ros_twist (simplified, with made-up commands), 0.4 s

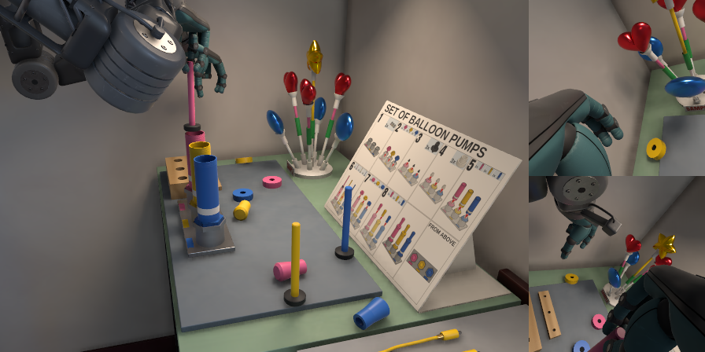R 399 115 1120, 0 0 -100, 78 62 0, 4, tips 15 36 124, 24 54 126, 6 56 125, -10 42 56. L 477 351 1014, 0 -1 -100, -81 -58 1, 56, tips 15 -11 125, 23 -82 126, 6 -83 125, -10 -40 66. Base. Camera 280 -912 1285, 25 89 -38, 96 -27 -1

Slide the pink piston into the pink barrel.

right_twist: {linear: {x: 0.001, y: 0.002, z: -0.022}, angular: {x: 0.06, y: -0.02, z: 0.02}}
right_gripper: {position: 0.000}
right_thumb: {thumb_x: 0.000, thumb_y: 0.000, thumb_z: 0.000}
right_index: {index_x: 0.000, index_y: 0.000, index_z: 0.000}
right_middle: {middle_x: 0.000, middle_y: 0.000, middle_z: 0.000}
right_ring: {ring_x: 0.000, ring_y: 0.000, ring_z: 0.000}
left_twist: {linear: {x: 0.000, y: 0.000, z: 0.000}, angular: {x: 0.00, y: 0.00, z: 0.00}}
left_gripper: {position: 0.057}
left_thumb: {thumb_x: 0.000, thumb_y: 0.000, thumb_z: 0.000}
left_index: {index_x: 0.000, index_y: 0.000, index_z: 0.000}
left_middle: {middle_x: 0.000, middle_y: 0.000, middle_z: 0.000}
left_ring: {ring_x: 0.000, ring_y: 0.000, ring_z: 0.000}
cmd_vel: {linear: {x: 0.000, y: 0.000}, angular: {z: 0.000}}
